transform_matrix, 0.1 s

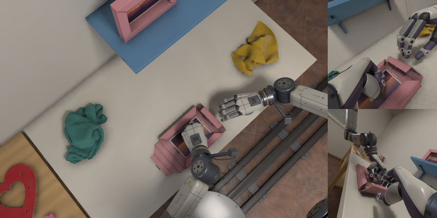R 392 -343 843, 25 60 -76, 31 70 65, 23, tips 15 28 124, 21 66 125, 4 66 125, -13 67 122, -27 69 109. L 431 -240 804, 15 -30 -94, -91 33 -25, 0, tips 21 -44 80, 17 -48 125, 6 -44 74, -10 -40 66, -23 -39 60. Base. Camera 390 -26 1816, 18 -16 -97, -67 -75 0
right matrix: -0.916 0.313 0.253 0.392 0.402 0.695 0.596 -0.343 0.011 0.647 -0.762 0.843; gripper: 0.023; thumb: 0.015 0.028 0.124; index: 0.021 0.066 0.125; middle: 0.004 0.066 0.125; ring: -0.013 0.067 0.122; little: -0.027 0.069 0.109
left matrix: -0.381 -0.913 0.147 0.431 -0.896 0.326 -0.300 -0.240 0.226 -0.246 -0.943 0.804; gripper: 0.000; thumb: 0.021 -0.044 0.080; index: 0.017 -0.048 0.125; middle: 0.006 -0.044 0.074; ring: -0.010 -0.040 0.066; little: -0.023 -0.039 0.060
base: 0.000 0.000 0.000

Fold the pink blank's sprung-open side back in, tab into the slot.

right matrix: -0.975 0.170 0.141 0.413 0.221 0.721 0.657 -0.353 0.010 0.672 -0.740 0.835; thumb: 0.015 0.027 0.124; middle: 0.004 0.065 0.125
left matrix: -0.340 -0.929 0.147 0.433 -0.913 0.288 -0.290 -0.242 0.227 -0.233 -0.946 0.796; little: -0.022 -0.039 0.061
